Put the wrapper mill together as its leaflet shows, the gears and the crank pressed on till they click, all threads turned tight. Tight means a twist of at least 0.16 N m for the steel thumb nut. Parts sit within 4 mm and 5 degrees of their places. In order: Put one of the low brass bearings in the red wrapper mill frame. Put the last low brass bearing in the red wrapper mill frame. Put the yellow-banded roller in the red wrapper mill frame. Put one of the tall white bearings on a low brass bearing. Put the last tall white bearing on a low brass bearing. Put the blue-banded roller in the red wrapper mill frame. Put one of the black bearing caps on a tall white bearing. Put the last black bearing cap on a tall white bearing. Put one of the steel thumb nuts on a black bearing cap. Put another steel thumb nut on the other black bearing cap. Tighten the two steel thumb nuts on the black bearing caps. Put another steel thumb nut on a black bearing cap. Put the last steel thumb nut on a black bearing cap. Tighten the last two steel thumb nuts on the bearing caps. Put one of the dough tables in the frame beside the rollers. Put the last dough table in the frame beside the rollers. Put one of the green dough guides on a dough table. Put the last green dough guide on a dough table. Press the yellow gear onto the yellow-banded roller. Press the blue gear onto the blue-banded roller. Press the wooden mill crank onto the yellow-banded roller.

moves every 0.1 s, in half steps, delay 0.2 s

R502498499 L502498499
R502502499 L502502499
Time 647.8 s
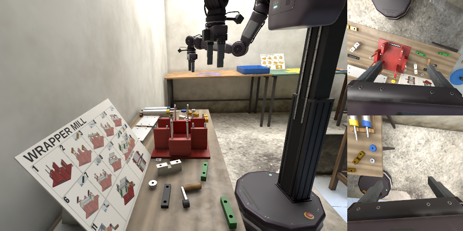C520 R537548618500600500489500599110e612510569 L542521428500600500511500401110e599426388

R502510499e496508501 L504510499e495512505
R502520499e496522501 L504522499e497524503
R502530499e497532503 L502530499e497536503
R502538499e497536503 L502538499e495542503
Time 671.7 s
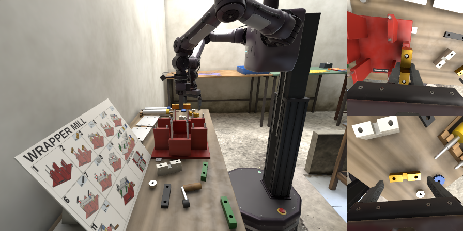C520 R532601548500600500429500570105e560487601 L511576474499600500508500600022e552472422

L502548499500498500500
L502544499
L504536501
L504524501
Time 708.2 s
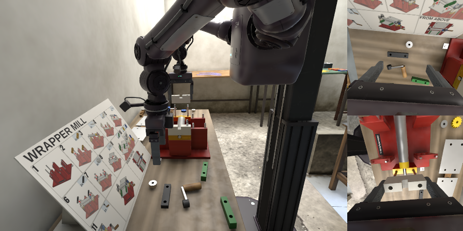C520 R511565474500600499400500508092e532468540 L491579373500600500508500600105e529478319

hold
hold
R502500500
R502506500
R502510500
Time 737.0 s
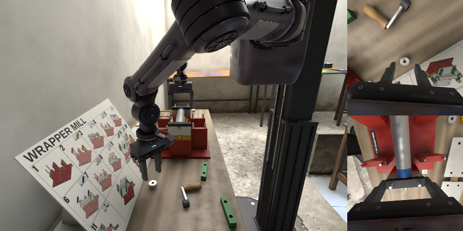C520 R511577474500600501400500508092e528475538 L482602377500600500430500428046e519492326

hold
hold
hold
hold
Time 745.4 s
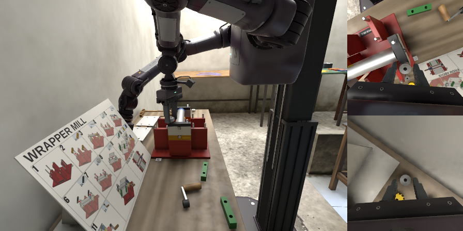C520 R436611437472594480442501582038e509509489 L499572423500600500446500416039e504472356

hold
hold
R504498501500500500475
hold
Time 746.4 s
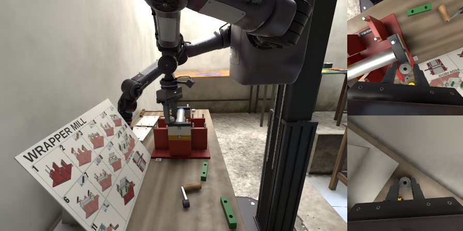C520 R436612436472594480442501582027e510510488 L499572423500600500446500416039e504472356

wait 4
R509480513 L502478500
R515462522 L501460496
R518450527e494460546 L499464481500506500500
R520448526 L495476462500512500500
R514452518 L487492431500520500500e529490443
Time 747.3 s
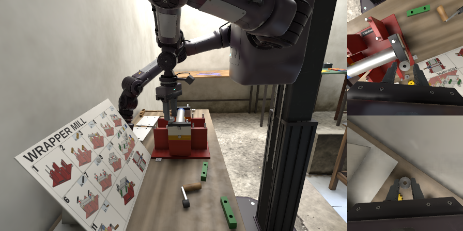C520 R437607439472594480442500582027e509505496 L499567422500600500445500416039e506470353

R513460505 L481508406500528500500
R528462495500498500500 L478520393500532500500
R549458488500496500500 L475526388500534502500
R572452485500494500500 L477528389500534502500e551516430
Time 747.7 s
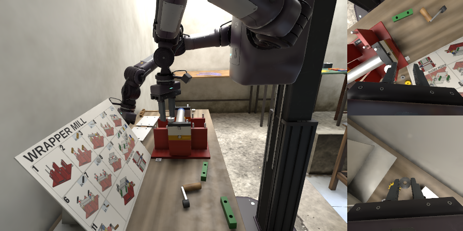C520 R442596442472594480442500581027e509498504 L494568402500600501429501430039e515470337

R587442481500494500500 L479528389498534501500e551514439
R596438481500494500500 L476528391498532501500e550528443
R596438481500494500500e510462525 L476528391500528500500e551540445
R596440479500492498500e510462519 L477530389500518500500e549544453
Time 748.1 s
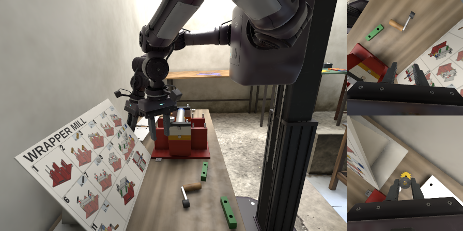C520 R460584438472594478438500579027e511490514 L489574377500600500414500450039e527475321

R597440477500492498500e507466512 L477528389e544540464
R594440481500494498500e508470510 L479526398498502501500
R587444483500494498500e505472503 L480522410
R571456487500494500500e503476497 L486514434e515520489
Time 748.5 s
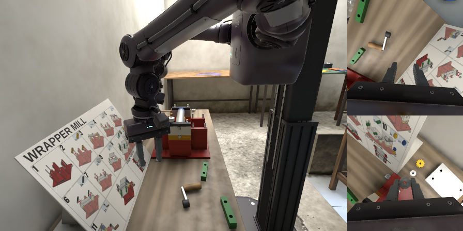C520 R478573433474594477435500576027e514482518 L484580355500600501410501457039e538483312

R556468490500496500500 L492510459e508518494
R546478489 L497504481
R544484491500496498500
R556486490
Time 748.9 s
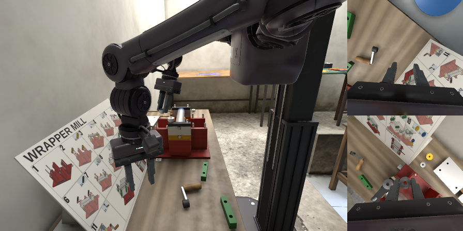C520 R492564430474594477432500573027e514477517 L481584342500600500410500457039e541486310

R569484487500496500500
R561486487500494502500 L503498503
R541490492
R521494497e500492492
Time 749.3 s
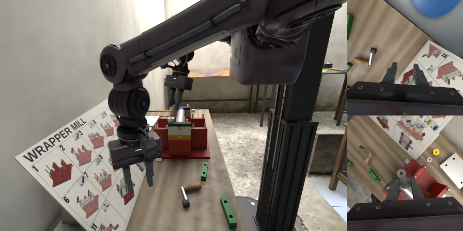C520 R505561427475594476430500571027e513476514 L481584342500600500410500457039e541486310

hold
hold
hold
B500499500
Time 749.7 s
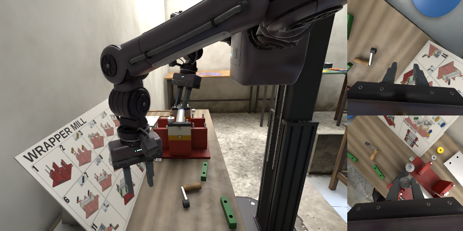C520 R508560426475594476429499570027e513475513 L480584342500600500410500457039e541487310

B499492500
B497480500
B495466501
B494454501
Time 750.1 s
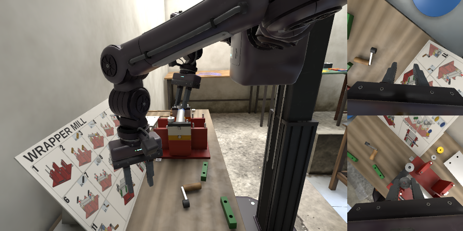C520 R509560428475594476429499570027e514475517 L481584343500600501410500457039e542486314

B493446501
B492442501
B492442501
B493446501
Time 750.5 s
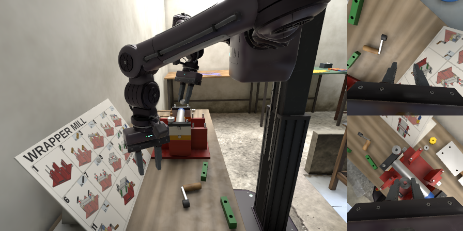C520 R514560453475594475429500570027e519475540 L487583369499600500410499457039e547486336

B494454501
B495465501
B497477500
hold
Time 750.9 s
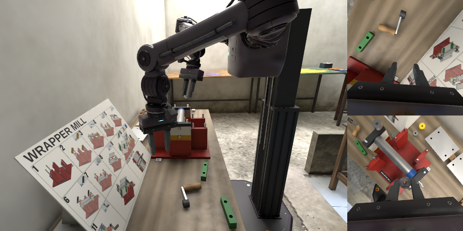C520 R519560474475594475428500570027e523475559 L491584389500600500410500457039e552487357

hold
hold
hold
hold
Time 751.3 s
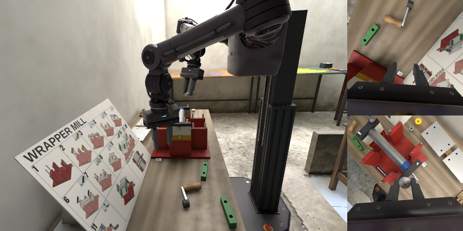C520 R519560475476594476429500570027e523475561 L491584390500600500410500457039e553487359

hold
hold
hold
hold
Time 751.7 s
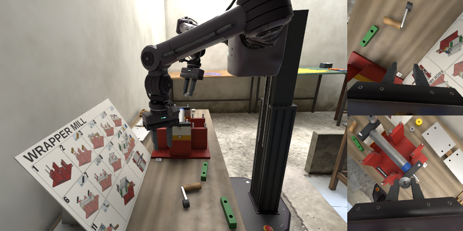C520 R519560475475594475429500570027e523475562 L492584391500600500410500457039e553486359

hold
R502514499
R501530494
R501532496
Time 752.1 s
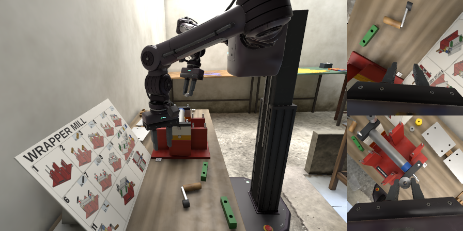C520 R519561475476594476429499570027e523476561 L492584390500600500410500457039e553487359

R502526499
R504514501
hold
hold
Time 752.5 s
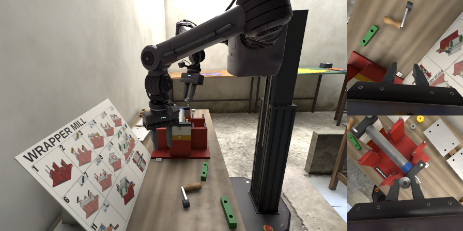C520 R519567474476594476429500570027e522479559 L492584390500600500410500457039e553487359

hold
hold
R502504500
R502508500500500498500
R503508503
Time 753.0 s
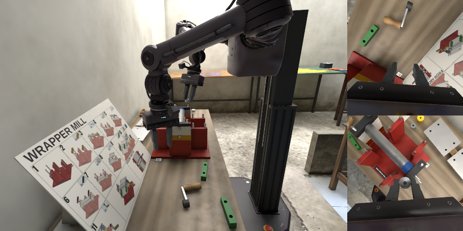C520 R519568474476594476429500570027e522480559 L492584390500600500410500457039e553487359

R503508503
R504508501
R502508500
R501510502
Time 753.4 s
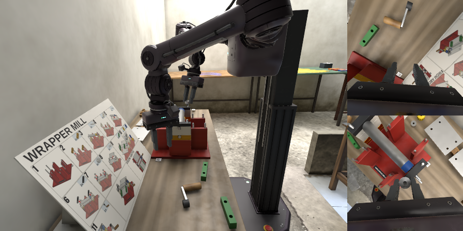C520 R519570474476594476429500570027e521481559 L492584390500600500410500457039e553487359

R501510502498500500512
hold
hold
hold
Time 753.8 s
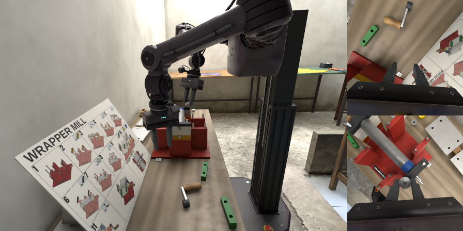C520 R519572474477594475429501570027e521483559 L492584390500600500410500457039e553487359

hold
hold
hold
hold
R504478501 L505486514500488500503
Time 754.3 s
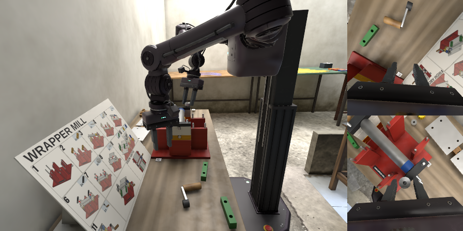C520 R519572474477594475429501570039e521483560 L492584390500600500410500457039e553487359

R504460501501498502503 L508470527500474500500
R503462503505488503500e504468499 L512452542500458500500
R501474502507478506500e505472497 L514440557500442500500
R501486502509466506500 L518432575500426500500
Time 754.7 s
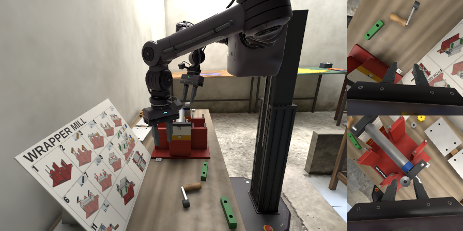C520 R519565474476594476424498565041e522478560 L493576397500600500424500435042e553486359

R502494500513456507500 L520430584500414500500e470474519
R500496500517438513500 L519446586500412498500e461454529
R502496500521422516500 L519466577500418498500e460450535
R503496503523412516500 L518482558500436498500e471470526
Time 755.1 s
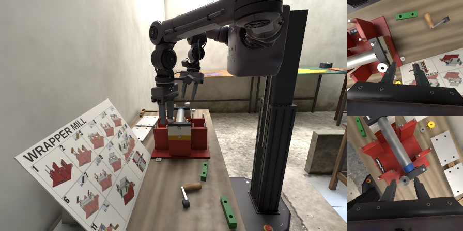C520 R519564474479595477405486529042e523474558 L497564415500600500476500403042e547479363

R504494501523408516500 L512492542500454500500
R502494499523406516500 L508508525500474500500
R502496500523406516500e506470483 L505520512
R502496500521406514500 L503516503502498500500
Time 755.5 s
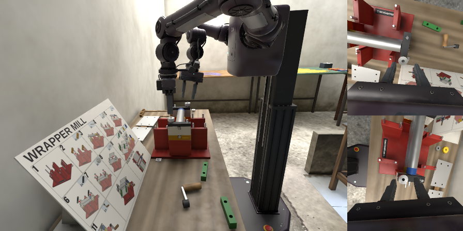C520 R519563474482596480409476466042e523468555 L499563422500600499505499400042e542475367

R501496502519406513500
R503496503519404513500e508472484 L501498502500500500500
R503496503520404511500
R502494500518406511500
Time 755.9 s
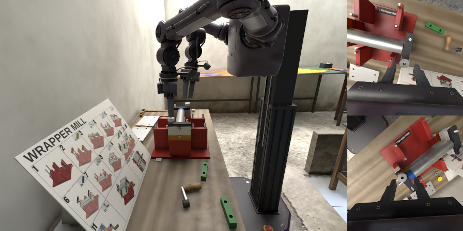C520 R519562474486598484467480408042e525462551 L499565423500600500506500400042e542476367

R502496500516404510500e512472478
R502496500516404508500
R501496502516404508500
R501496502515404508500e516472479
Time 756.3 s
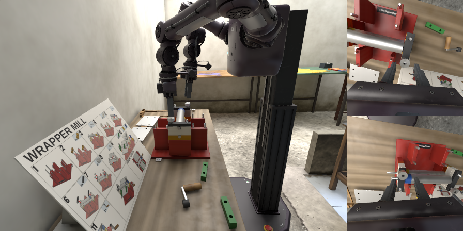C520 R519562473489599487530491405042e528455546 L499565423500600500506500400042e542476367

R503496503513404505500
R503494503513404505500
R501494502511404505500
R502496500512402503500e518474471
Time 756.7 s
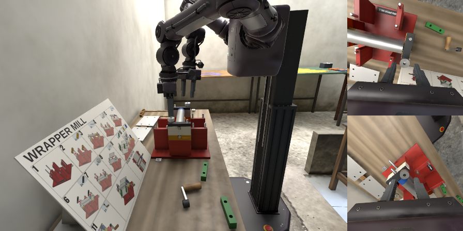C520 R519561474493599492591503459042e531449542 L499565423500600500506500400042e542476367

R502496500512402503500
R502496500510404502500
R502496500508404500500
R501494502508402500500e523478469
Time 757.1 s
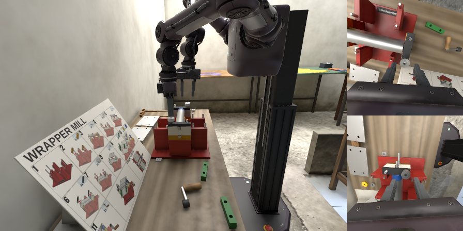C520 R519560473495600495597506523042e536444535 L499565422500600500506500400042e542476367

R501494502508402500500
R503496503507408498500
R504498501505416497500
R501504502502434499500
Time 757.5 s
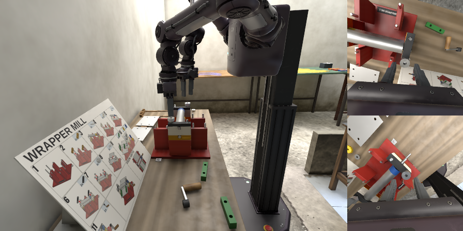C520 R519560473499600499550501587042e541439529 L499565422500600500506500400042e542476367

R501514502502456499500
R501524502502478499500e480522491
R504530501e472528497
R501520502
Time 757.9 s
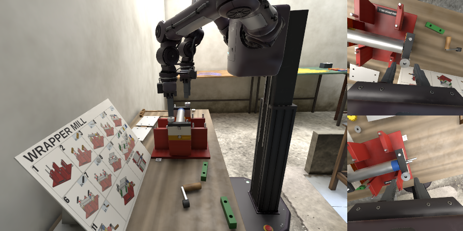C520 R519564473500600501523499597042e541440526 L499565422500600500506500400042e542476367

R501506502
hold
hold
R503512503498500501500 L504512501
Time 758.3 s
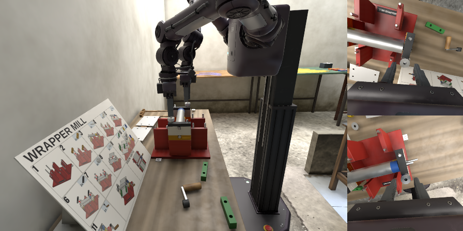C520 R519566473500600501523499597042e539442525 L499565423500600500506500400042e542476367

R503526505e478524505 L503526503
R503530505498500500500e474532506 L503530503
R501526502e477528502 L501526502
R502514500 L504514501
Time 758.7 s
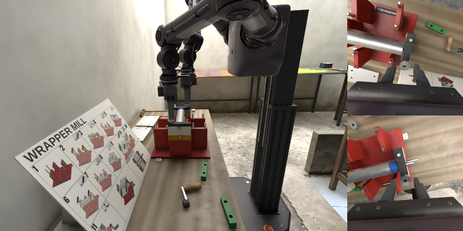C520 R519571474500600500523500597042e535446526 L499571423500600500506500400042e541478367

R504504501 L504504501
hold
R503498503500498500471 L501498502500500502471
L501498502
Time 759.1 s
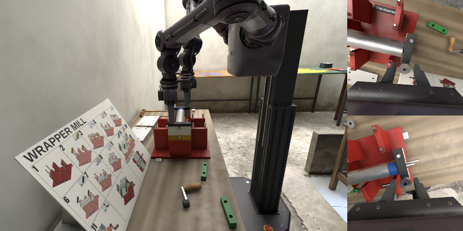C520 R519572474500600500523500597042e534448526 L499572423500600500506500400042e540478367

hold
hold
hold
hold
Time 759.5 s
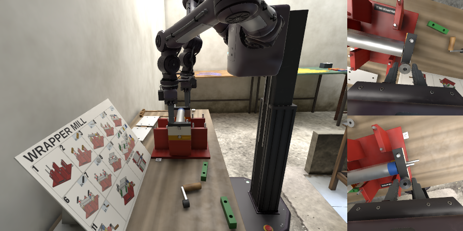C520 R519572474500600500523500597026e534448526 L499572423500600500506500400026e540478367

R504500501500500502500
hold
hold
R502500500500522500500 L502498500500522500500
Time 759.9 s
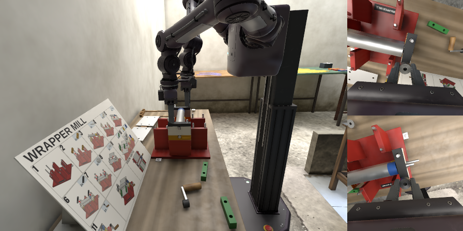C520 R519572474499600500523500597025e534447526 L499572423500600500506500400026e540478367

R502500500500548500500 L502498500500550500500
R502500500498576500500 L502498500500576500500e496488507
R502500500498598500500 L502498500498596500500
R502500500498606500500 L502498500498606500500
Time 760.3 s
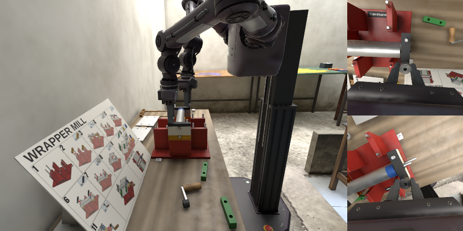C520 R519572474499600500563500578025e532450528 L499572423500600500462500407026e541477368

R504500501498606500500 L501498502498608500500
R504500501498606500500 L501498502498606500500e494486507
R504500501498608500500 L503498503500606500500
R504500501498608501500e483530518 L503498503498608500500
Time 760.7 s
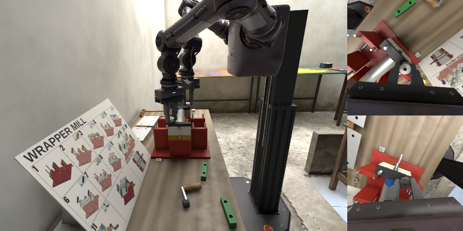C520 R519572474500600500598500517025e527457534 L499572423500600500411500455025e540475368

R504500501498608501500 L503498503498608500500
R504500501498608500500 L503498503500608500500
R504500501498606500500 L503498503500608500500
R504500501498606500500e489530512 L503498503498608500500
